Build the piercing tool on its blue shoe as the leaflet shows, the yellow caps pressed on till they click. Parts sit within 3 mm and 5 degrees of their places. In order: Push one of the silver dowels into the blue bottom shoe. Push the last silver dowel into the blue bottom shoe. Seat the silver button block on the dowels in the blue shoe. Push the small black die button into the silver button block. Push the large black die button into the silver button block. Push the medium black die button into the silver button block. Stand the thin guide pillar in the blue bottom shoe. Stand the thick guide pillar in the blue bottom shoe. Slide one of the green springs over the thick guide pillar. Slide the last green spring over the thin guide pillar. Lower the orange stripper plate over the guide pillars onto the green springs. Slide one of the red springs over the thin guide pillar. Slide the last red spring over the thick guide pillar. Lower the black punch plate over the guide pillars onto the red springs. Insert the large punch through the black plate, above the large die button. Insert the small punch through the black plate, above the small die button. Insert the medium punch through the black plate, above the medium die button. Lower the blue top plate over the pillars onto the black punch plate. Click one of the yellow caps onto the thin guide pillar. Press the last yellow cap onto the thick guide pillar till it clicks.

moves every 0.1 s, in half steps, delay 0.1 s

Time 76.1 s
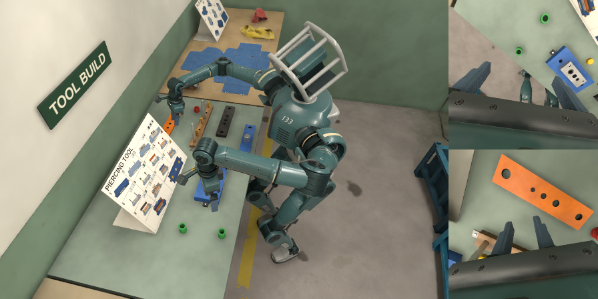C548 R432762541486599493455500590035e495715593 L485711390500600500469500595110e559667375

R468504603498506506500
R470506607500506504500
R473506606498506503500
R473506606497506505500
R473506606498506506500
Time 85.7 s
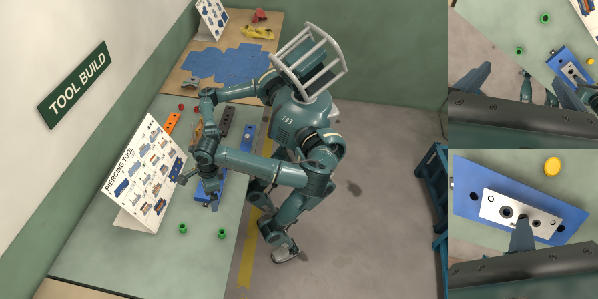C548 R484765463500600500462500593000e478722536 L485711390500600500469500595110e559667375

R499520502502500501500
R499530502503500499500
R499538502
R499542502
R500544504504500498500
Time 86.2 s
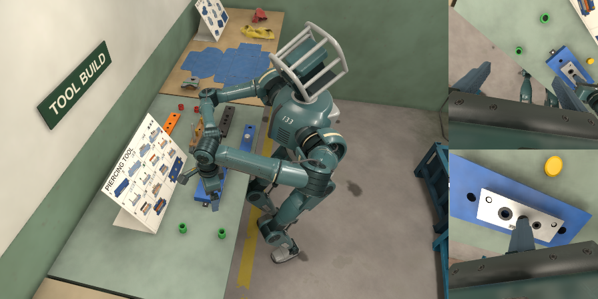C548 R484767463500600500462500593000e478724536 L486711390500600500469500595110e559667375

R500544504
R500542504
hold
hold
R499508502501500498500
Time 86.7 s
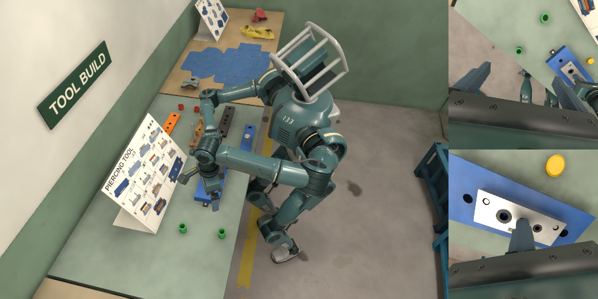C548 R484769464500600501462499592000e478725536 L486710390500600500469500595110e559667375

R497478505500500500531
R488452526499498502500
R479442548499494502500e491448548
R465448570500490500500e493440574
R457454582500488500500
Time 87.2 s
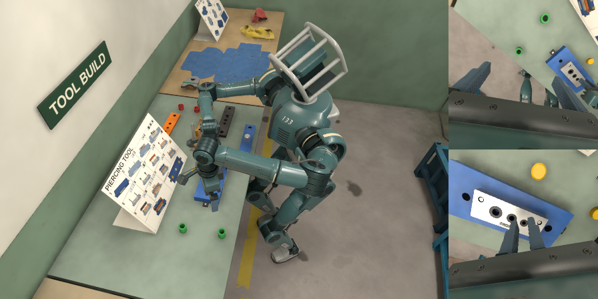C548 R481760471499600500459499591022e477719542 L486710390500600500469500595110e559667375

R456456588500486500500
R455456590500486500500e513464584
R456456588503488499500e518458580
R456456588503488499500e522468573 Le500494500
R457456586500488500500
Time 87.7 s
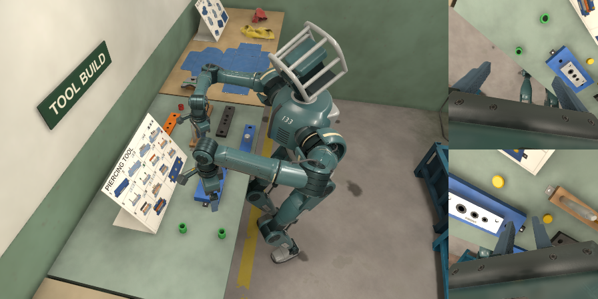C548 R469747495500600500448500586031e480708565 L485710390500600500469500595110e559667375

R457460586500488500500
R457470582502490501500
R466488568502490501500
R479508541
R492522516
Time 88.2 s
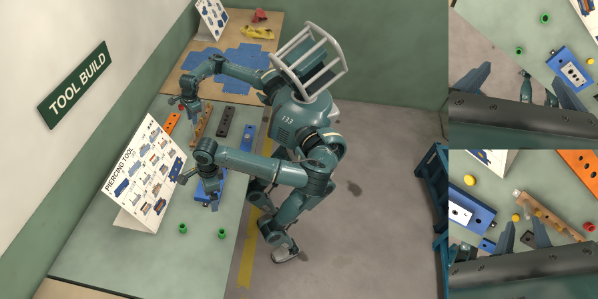C548 R459740516500600500440500580031e487705581 L485711390500600500469500595110e559666375

R498518503
hold
hold
R501508498501500498500
R501516498
R500530500
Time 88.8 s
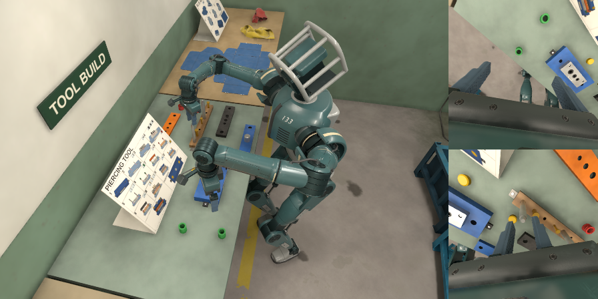C548 R458743517500600501440499580031e488706582 L486711390500600500469500595110e559666375

R500544500
R500554500
R500558500
R500558500
R500554500
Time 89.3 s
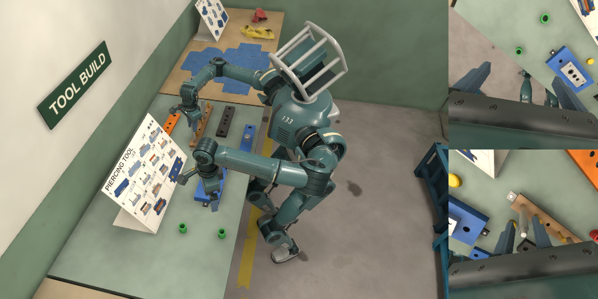C548 R458755517500600501440499580031e488711583 L485711390500600500469500595110e559666375

R500540500498498499500
R500526500
R500516500500500500500
R500512500
hold
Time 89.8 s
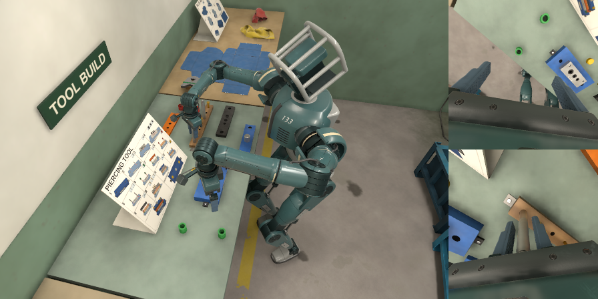C548 R458765517501600501439500579031e489715584 L485711390500600500469500595110e559666375

hold
R500500500500500500469
hold
hold
hold
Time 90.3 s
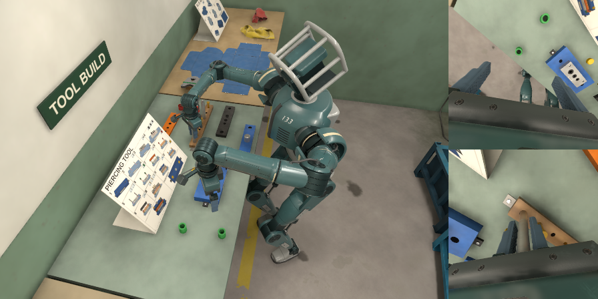C548 R458766517501600501439500579018e489715584 L485711390500600500469500595110e559666375

hold
hold
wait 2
R500486500
R499470497
R501456491
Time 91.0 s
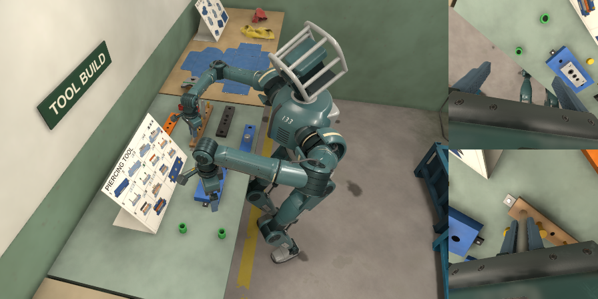C548 R458764517501600501439500579015e489715584 L485711390500600500469500595110e559666375

R507448478
R515458443e475478461
R525474409
R527482394
R530484393
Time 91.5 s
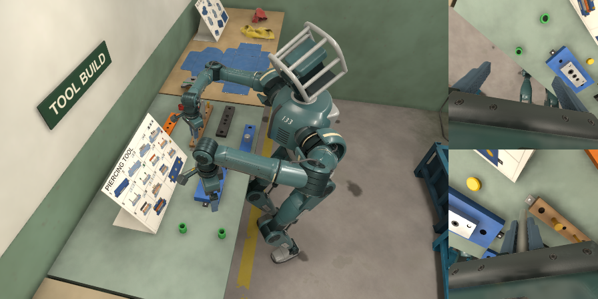C548 R462754502501600501439500579015e483711575 L485711390500600500469500595110e559667375

R530484393
R529484395
R528484392
R528484392
R530484393
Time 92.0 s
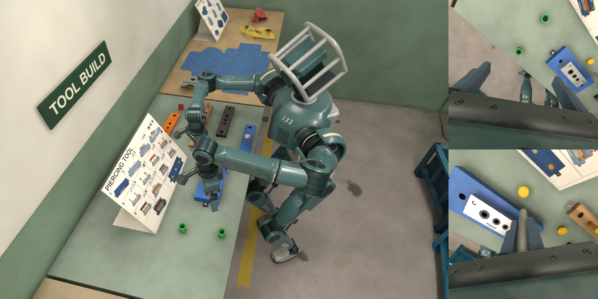C548 R469750473501600501439500579015e477708548 L485711390500600500469500595110e559667375

R530484393
R529486395
R528494400
R524522418
R516550441
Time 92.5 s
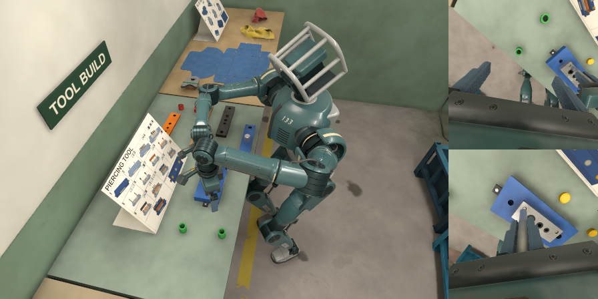C548 R477748444501600501439499579015e480705519 L485711390500600500469500595110e559667375

R505552470
R499536490
R500518500
hold
hold
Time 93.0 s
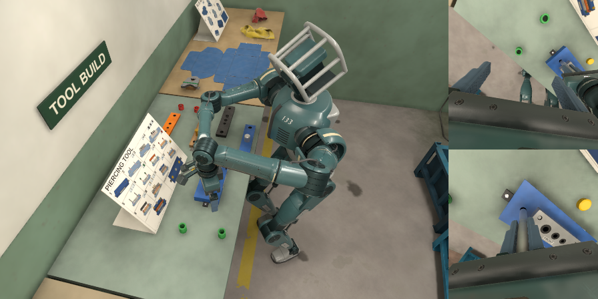C548 R478758438500600501439500579015e483710512 L485711390500600500469500595110e559667375

R500504500500502500500
R502510501
R502512501
R500512500
R500516500
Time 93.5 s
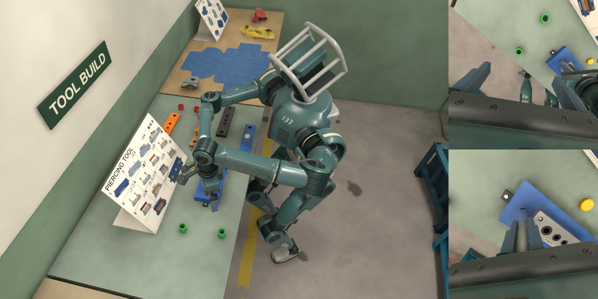C548 R478760438500600501440500580015e482711512 L485711390500600500469500595110e559667375

R500518500
R499526502503500499500
R499534502
R499542502
R499550502
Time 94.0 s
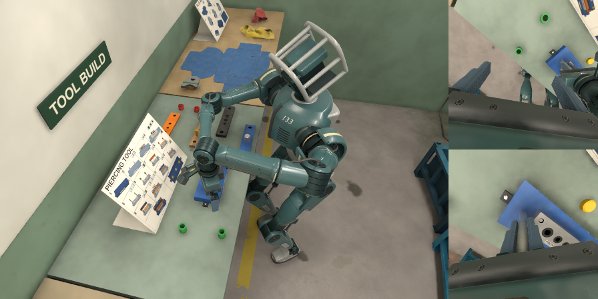C548 R478762438500600501440499580015e483712511 L486710390500600500469500595110e559667375

R499556502
R498558503
R498556503
R498550503504500498500
hold
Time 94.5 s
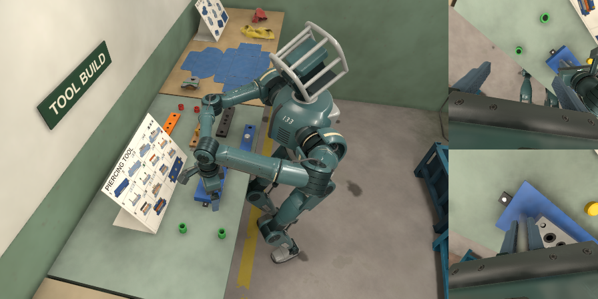C548 R478767438500600500440500580016e483714512 L486710391500600500469500595110e559667375

R498546503
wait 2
R499524502501500498510
R500504500500500500500
R500488500
R500472500500500500508
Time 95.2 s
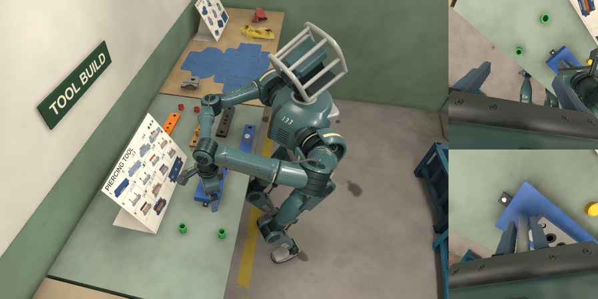C548 R478767438500600501440499580025e483714512 L485711390500600500469500595110e559667375

R503444499
R503422499
R501406503
R500402512
R497414538e492446535
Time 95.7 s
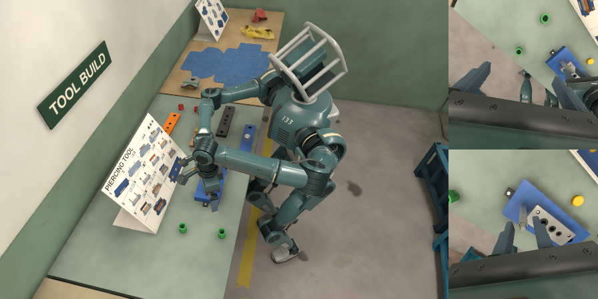C548 R478747439500600500440499580033e483705511 L485711390500600500469500595110e559667375

R493432567e484450563
R490460591e480458584
R489486602e481472601
R488502604e485490602
R490504605
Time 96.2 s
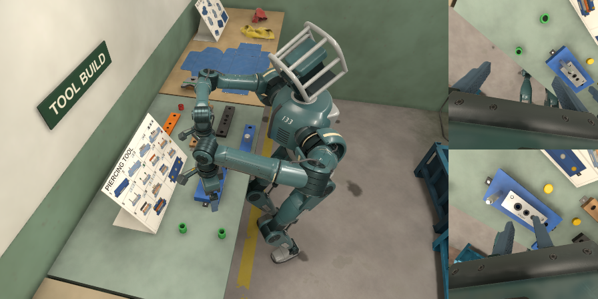C548 R477734460500600500440500580033e479693530 L485711390500600500469500595110e559667375

R489504607
R489504607
R489504607
R489504607
R488504604
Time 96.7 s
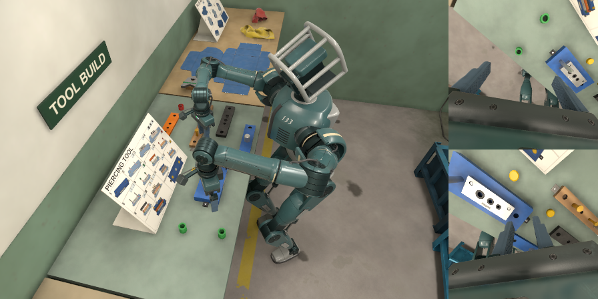C548 R474735489500600500440500580033e479695559 L485711390500600500469500595110e559667375

R490504605
R490502605
R489502607
R489502607
R490502605502500501500
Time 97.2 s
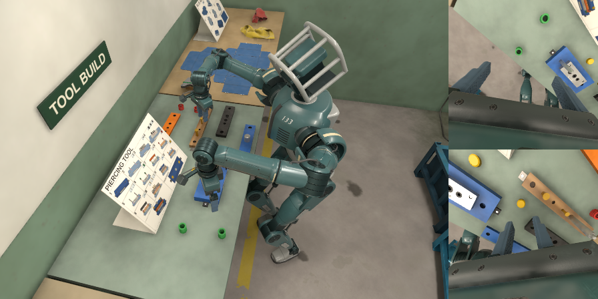C548 R472736518500600500440500580033e490700585 L485711390500600500469500595110e559667375

R490502605e564508571
R490502605
R490502605
R488506604
R490514591
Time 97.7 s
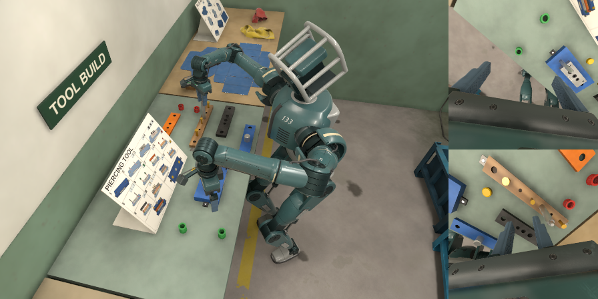C548 R470737547500600500440500580033e508704604 L485711390500600500469500595110e559667375

R492524576
R495530544
R499528516
R499516502
hold
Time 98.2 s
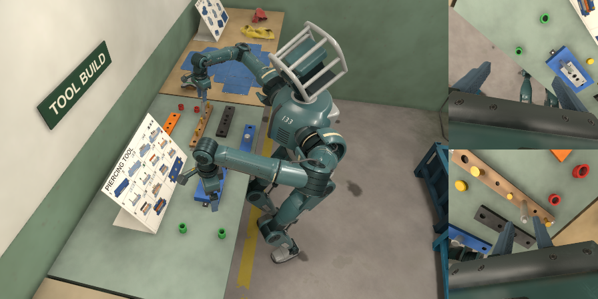C548 R469743561500600500440500580033e519706612 L485711390500600500469500595110e559667375

hold
R501506503
R501514506498500499500
R501528506
R501542503
R500554500
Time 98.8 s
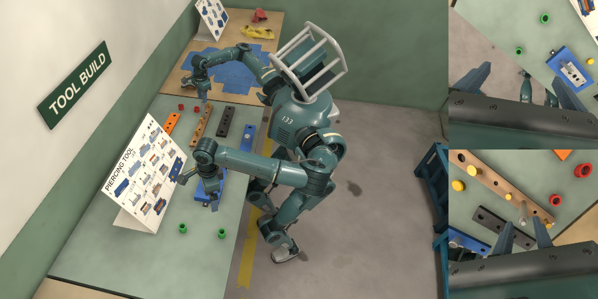C548 R469746562500600500440501580033e521707612 L485711390500600500469500595110e559667375

R501558498
R500558500
R500552500
R500540500
R500526500
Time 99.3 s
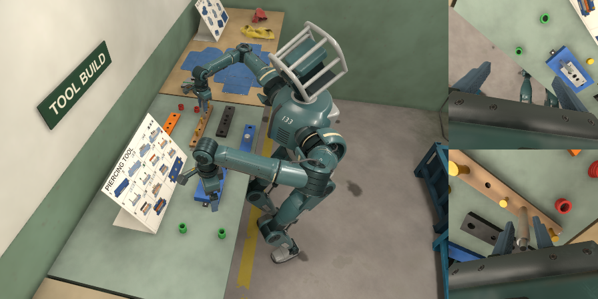C548 R469762562501600500440501580033e522709613 L485711390500600500469500595110e559667375

R500516500
R500510500
hold
hold
R500500500500500500466
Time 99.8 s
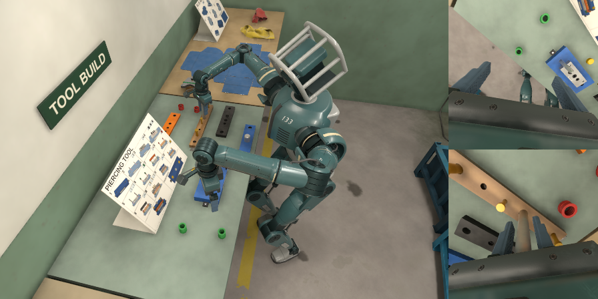C548 R469766562501600500440501580033e522709613 L485711390500600500469500595110e559667375

hold
hold
hold
hold
hold
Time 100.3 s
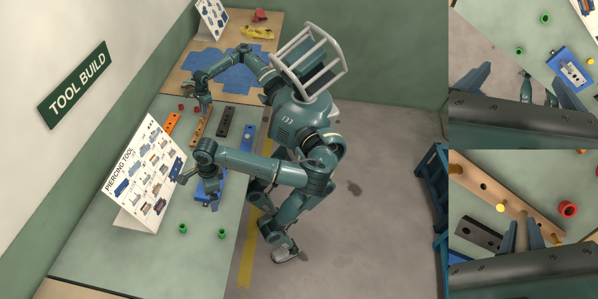C548 R469766562500600500440500580018e522709613 L485711390500600500469500595110e559667375

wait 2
R500486500
R501472498
R503456495
R511448483
R529460454
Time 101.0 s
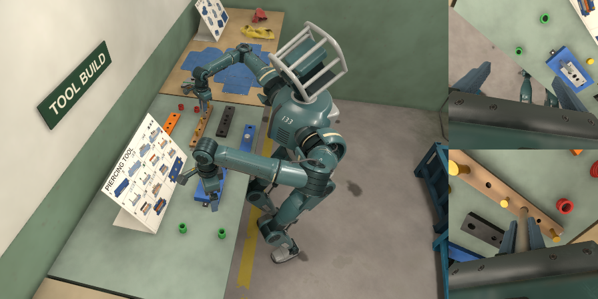C548 R470759561500600500440500580018e522709613 L485711390500600500469500595110e559667375

R547482426
R557494413
R560494410e453492473 Le500502500
R558494409e444486465
R556492408
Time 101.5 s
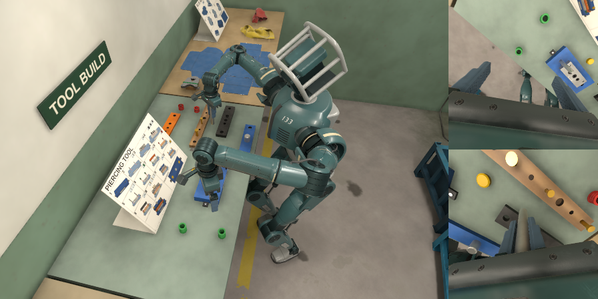C548 R483755540500600500440500580018e514708608 L485711390500600500469500595110e559667375

R551492405
R541492403
R526492396
R512490392
R498490392
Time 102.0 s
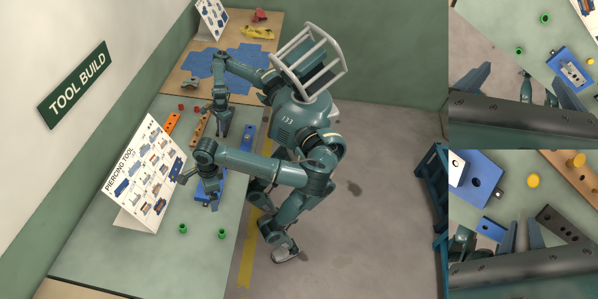C548 R493753513500600501440500580018e493705590 L485711390500600500469500595110e559667375

R488492395498498499500e449486394
R485502405
R486512422
R490522453
R494524484
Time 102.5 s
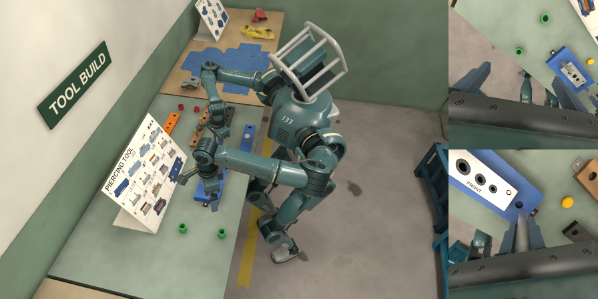C548 R490754488501600500439500579018e479704562 L485711390500600500469500595110e559667375

R497516498
hold
hold
hold
R501504498
R502508497500502500500
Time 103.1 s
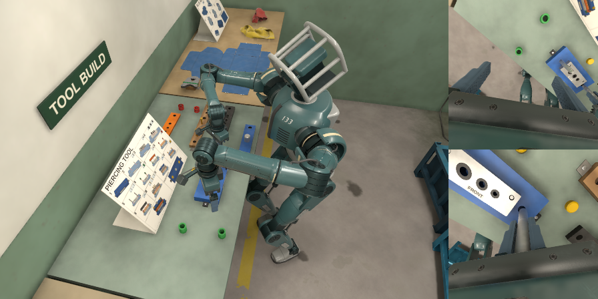C548 R489757487501600500439501579018e479705560 L485711390500600500469500595110e559667375

R502510494
R500512496
R501516498
R502516501502500501500
R502520501
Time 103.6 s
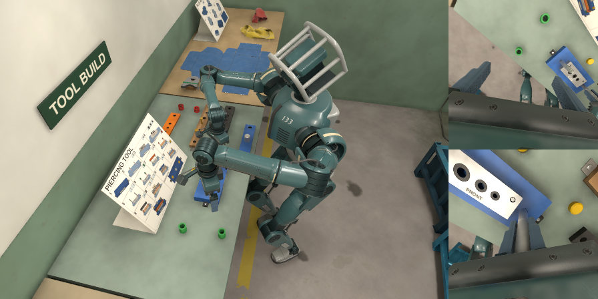C548 R490761486501600500440500580018e478707559 L485711390500600500469500595110e559667375

R501528503
R501536503
R500546504502500497500
R500554504
R501558506
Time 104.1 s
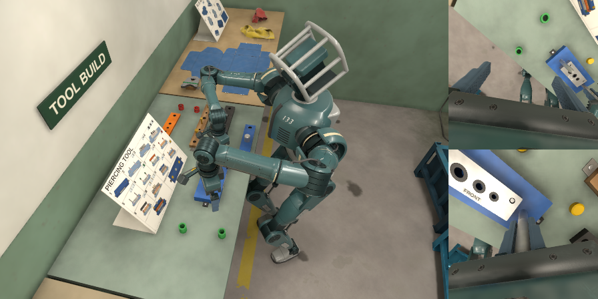C548 R490763486500600500440500580018e478708559 L486710390500600500469500595110e559667375

R501552506
R501548506
R501544506
hold
hold
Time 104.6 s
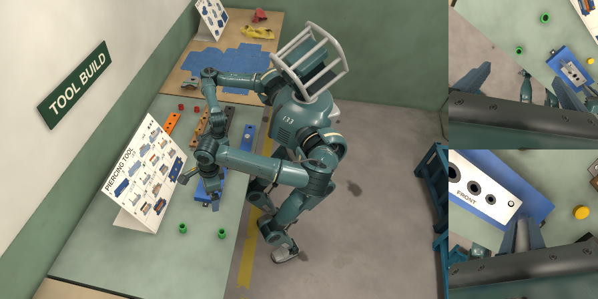C548 R490767486500600500440500580018e478710559 L486711390500600500469500595110e559667375

R501522503501500498510 L497512501500494496460
R500502500500500500500 L500528500503484492460
R501488498 L506550499505470489460
R501472498 L513570499508458484460
R502446501 L517586499512448481460
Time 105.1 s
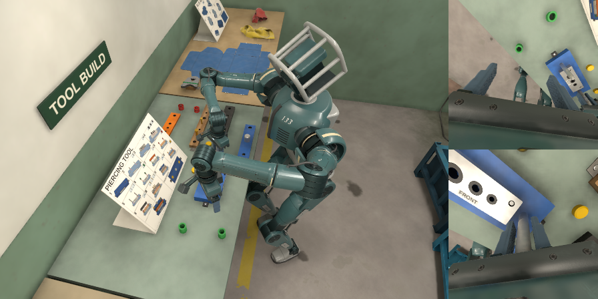C548 R490765486500600500440500580028e478710559 L487719390506600503454500589085e558669374

R500422500 L517598499515442481466
R498406503e503446502 L518600502518440483500
R495402511 L516600501520440484500e508558469
R484418537 L512598503522440488500e515570465
R468442562 L510598504523440491500e521570466
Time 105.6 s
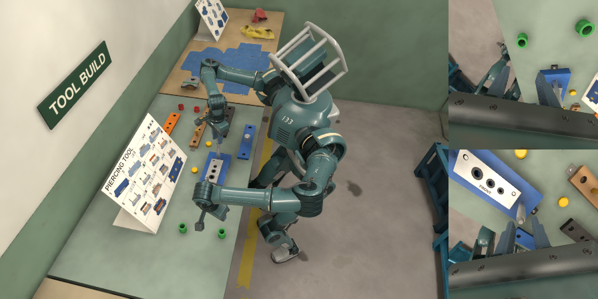C548 R489742488499600500439500580028e479699560 L491745390515595526414500551046e557681368

R457476582 L510588504521446492500
R454504591 L508576503518454495500
R452516595 L504556500514466497500
R453518593 L502532501510480499500
R453518593 L500514500504490500500
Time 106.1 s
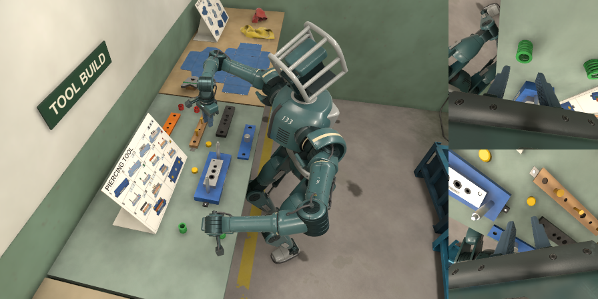C548 R477739511500600499440500580028e487700581 L494766391505588546401501510046e563695361

R454520591
R458528580
R466536564
R482536536 L500500500
R492530512
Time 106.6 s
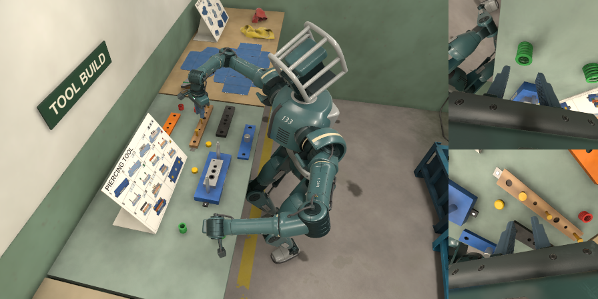C548 R467746533500600499440500580028e499705597 L494767391504588547400500507046e564697360

R499516502
R500506500
hold
hold
L503508499
L503518499
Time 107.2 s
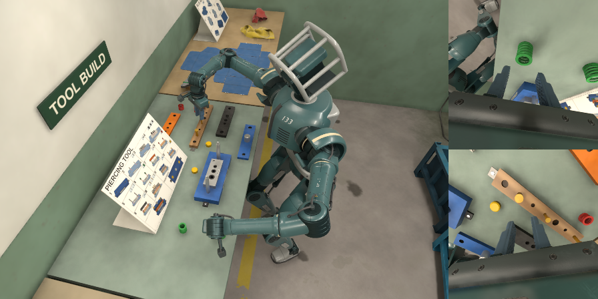C548 R466750533500600500440500580028e500707598 L494767391504588547400500508046e564697360

L503530499
L503538499
L503538499498500499500
L500530500
L500520500
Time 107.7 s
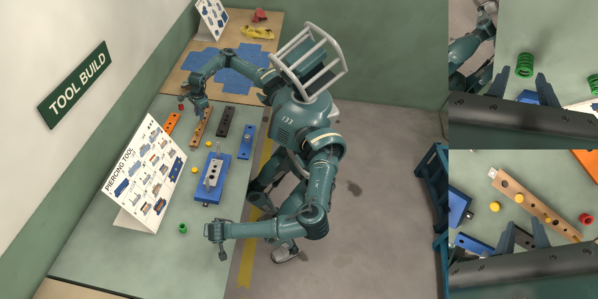C548 R466750533500600500440500580028e500707598 L495775391504588547400501508046e563700360

L500512500
hold
hold
L500500500499500502460
L500500500499500502460
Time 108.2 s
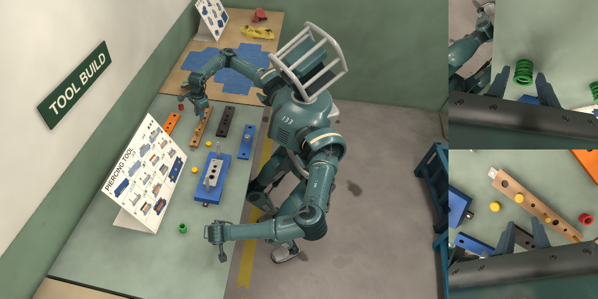C548 R466750533500600500440500580028e500707598 L494778391504588547400501508046e562701360

L500500500500500500460
L500500500501500498465
hold
hold
hold
